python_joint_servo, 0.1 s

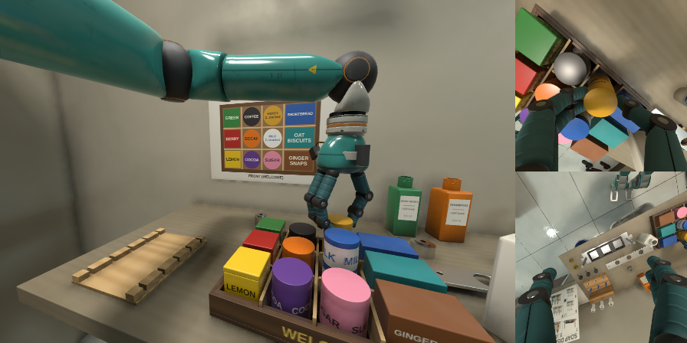R joints 137 70 -92 67 118 -115 -60, 476 -305 426, 0 1 -100, 0 100 1, 126, tips 0 -75 146, 12 74 147, -12 74 147. L joints 96 53 -77 96 -86 86 30, 489 136 90, 0 1 -100, 84 -54 -1, 37, tips 0 28 145, 12 -26 146, -12 -26 146. Torso joints 468. Base. Head 40 8. Camera 178 60 218, 76 64 -14, 64 -77 0
right.servo_j([2.386, 1.214, -1.599, 1.168, 2.062, -2.008, -1.056])
right.gripper.move(0.126)
right.move_thumb(0.000, -0.075, 0.146)
right.move_index(0.012, 0.074, 0.147)
right.move_middle(-0.012, 0.074, 0.147)
left.servo_j([1.680, 0.931, -1.346, 1.674, -1.493, 1.493, 0.529])
left.gripper.move(0.037)
left.move_thumb(0.000, 0.028, 0.145)
left.move_index(0.012, -0.026, 0.146)
left.move_middle(-0.012, -0.026, 0.146)
torso.move(0.468)
base.move(0.000, 0.000, 0.000)
head.move(0.700, 0.141)

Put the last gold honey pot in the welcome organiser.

right.servo_j([2.388, 1.214, -1.598, 1.167, 2.062, -2.009, -1.056])
left.servo_j([1.677, 0.932, -1.347, 1.676, -1.496, 1.490, 0.530])
left.gripper.move(0.041)
left.move_thumb(0.000, 0.031, 0.145)
left.move_index(0.012, -0.029, 0.146)
left.move_middle(-0.012, -0.029, 0.146)
